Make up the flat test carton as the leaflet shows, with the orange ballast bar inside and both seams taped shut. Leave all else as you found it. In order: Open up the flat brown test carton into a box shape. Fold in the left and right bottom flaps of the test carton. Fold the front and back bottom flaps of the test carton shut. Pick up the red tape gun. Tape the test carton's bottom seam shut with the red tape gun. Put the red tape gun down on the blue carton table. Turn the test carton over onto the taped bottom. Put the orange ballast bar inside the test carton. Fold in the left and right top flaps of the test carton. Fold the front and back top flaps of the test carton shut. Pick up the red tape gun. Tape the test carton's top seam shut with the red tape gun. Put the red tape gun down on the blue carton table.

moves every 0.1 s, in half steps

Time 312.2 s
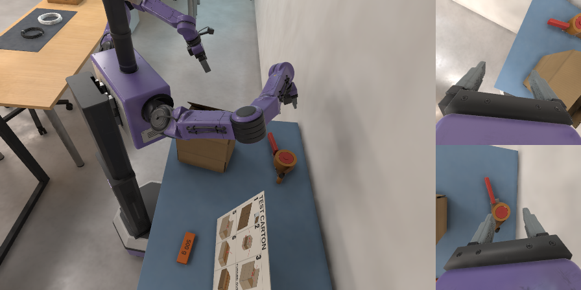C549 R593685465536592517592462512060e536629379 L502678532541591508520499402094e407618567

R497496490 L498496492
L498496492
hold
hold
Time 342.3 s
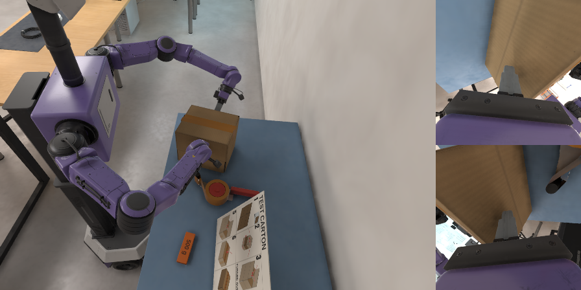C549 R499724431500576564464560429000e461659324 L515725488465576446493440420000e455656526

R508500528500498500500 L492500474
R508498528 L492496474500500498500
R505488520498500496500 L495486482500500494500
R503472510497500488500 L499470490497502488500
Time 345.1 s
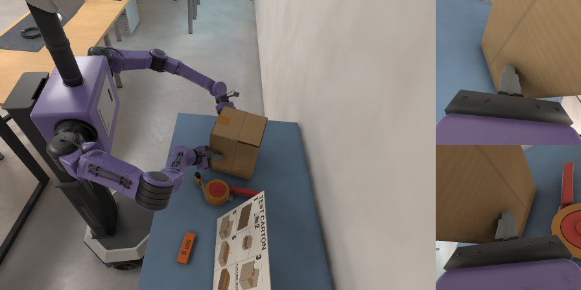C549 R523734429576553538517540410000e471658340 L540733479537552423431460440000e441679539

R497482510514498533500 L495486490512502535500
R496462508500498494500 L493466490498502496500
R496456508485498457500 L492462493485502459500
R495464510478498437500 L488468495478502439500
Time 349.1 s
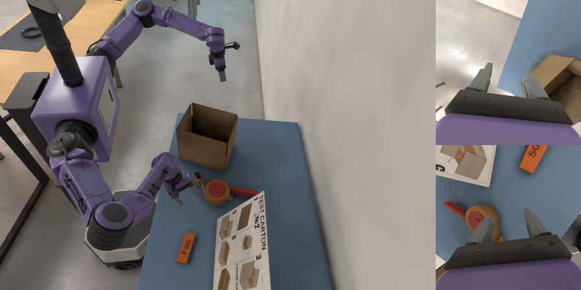C549 R489739375537592484411529464066e449652312 L520682520520596521512519403066e434624542

R475532359498564534500 L365460548502502506500
R483530361496564534500 L377478526479504491500
R493528360494564532500 L396488500456506477500
R504522362490562533500 L426492474440502464500
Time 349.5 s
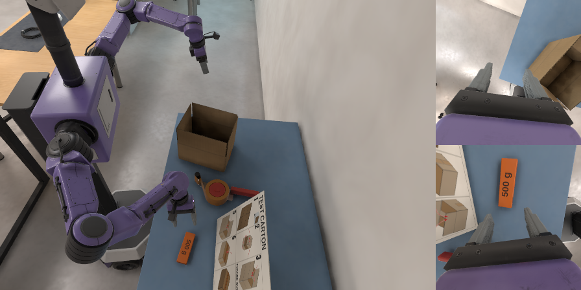C549 R487744351510596474401511499066e438654305 L500677524528596508511505401066e413628556

R510518369488558529500 L454490461435498458500
R510510407489540521500 L476490465452498469500
L489494479473498484500
R501502480496508504500 L497498490490500495500
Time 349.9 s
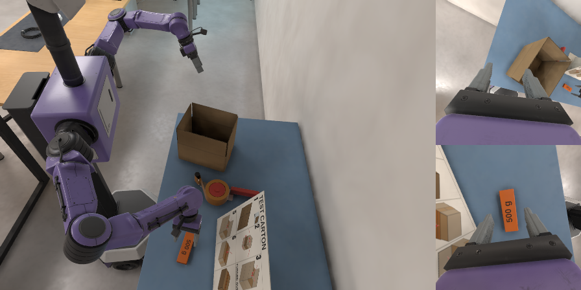C549 R489746337493595469402500521066e437654305 L495676519544588485511478403066e397644563

hold
R500500498
hold
hold
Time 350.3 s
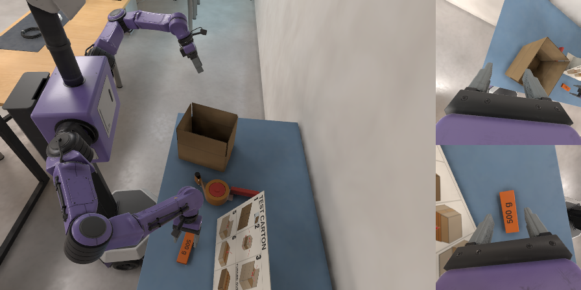C549 R489746336493594468402500521066e438654305 L495676519544588484511478403066e397644564

hold
hold
R500536500500502500497
R500570500500506500494
R498588500
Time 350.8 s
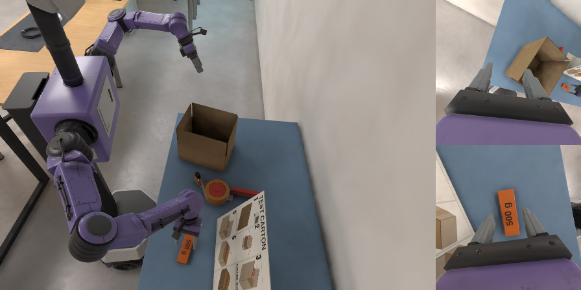C549 R489753336492594468403500523060e440655306 L495676519544588485511478403066e397644564

R500578500
R500550500
R498524500502500498500
hold
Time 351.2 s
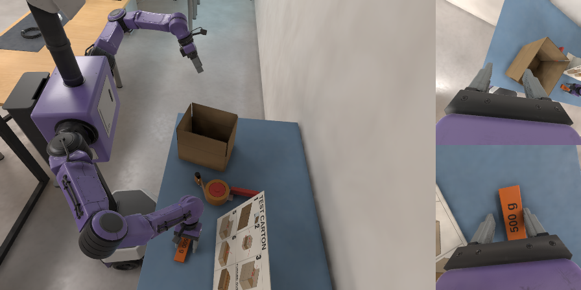C549 R488761337492594468403500524061e444658309 L495676519544588484511478403066e397644564

R502500500
R506500498
R506500498500500498460
R506500498500500498460
R506500498500500498460
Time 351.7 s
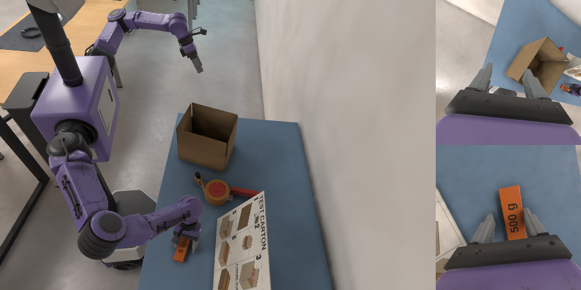C549 R488761337492595469403500524061e444658309 L495676519544588484511478403066e397644564

hold
hold
hold
R508500498500498498460
R504500498500498500490
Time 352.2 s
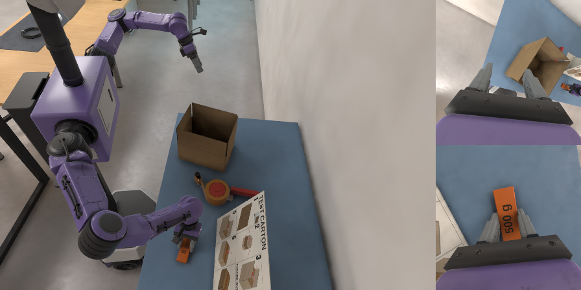C549 R488761337492595469403500524040e444658309 L495676519544588484511478403066e397644564

R502500498500500498490
R502500500500500498490
hold
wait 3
R506456508
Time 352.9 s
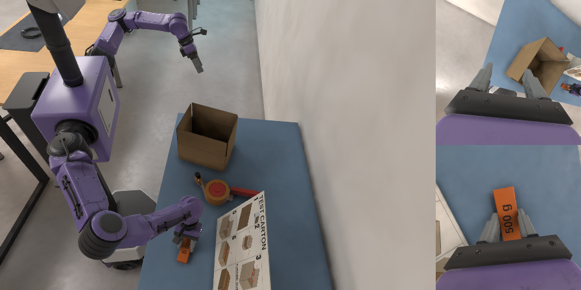C549 R489761336492595469403500524040e444658309 L495676519544588485511478403066e397644564

R513416523502496500500
R527394552512482497500
R537398586522464497500
R549410611528452494500
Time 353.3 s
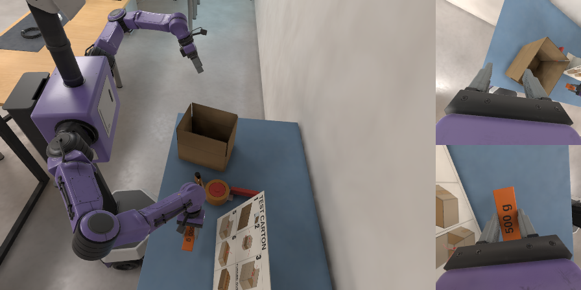C549 R493746346497597476401500511040e442654307 L495676519544588485511478403066e397644564

R554420625530448494500
R554422631530446494500
R550420631530446492500
R546414629526446492500
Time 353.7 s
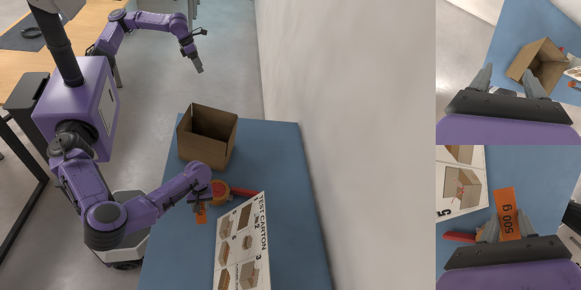C549 R502733368505600493402504481040e447650311 L496676519544588485511478403066e397644564

R544410626522446493500
R546406623518448493500
R547404619514450493500
R549404617508454494500e558470567
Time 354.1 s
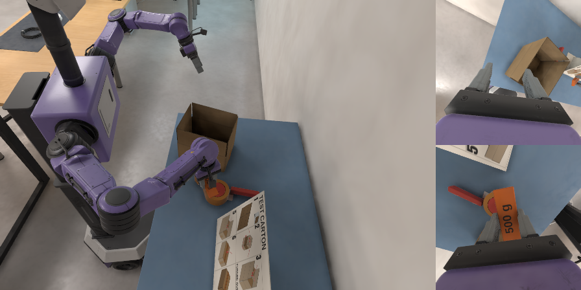C549 R510718388509599505412510453040e455644318 L496676519544588485511478403066e397644564

R549404617502458494500e561464580
R547410619496460494500
R546418623492462493500
R538430628485462491500
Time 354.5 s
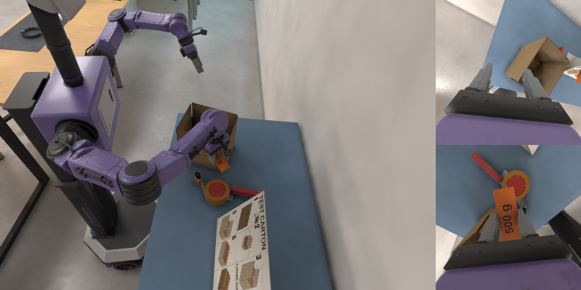C549 R518703408511599504426511433040e465638334 L496676519544588485511478403066e397644564

R532440634483462487500
R520456639481462485500
R509470642481462483500
R495486645479462483500
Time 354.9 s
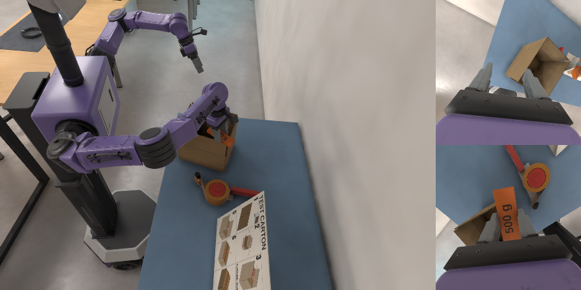C549 R521697432518598496444508418040e472631357 L496676519544588485511478403066e397644564

R485498645479460483500
R473510644479460483500
R466516634481462485500
R472514594487474489500
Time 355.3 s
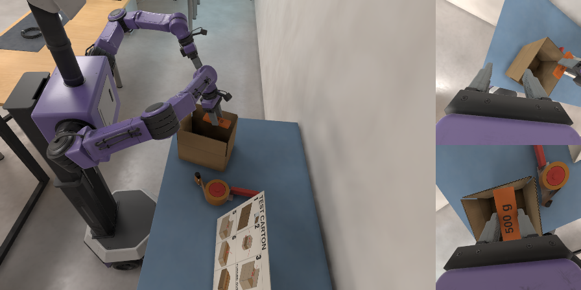C549 R516699456528595490464501407040e472631381 L496676519544588485511478403066e397644564

R485506549
hold
hold
hold
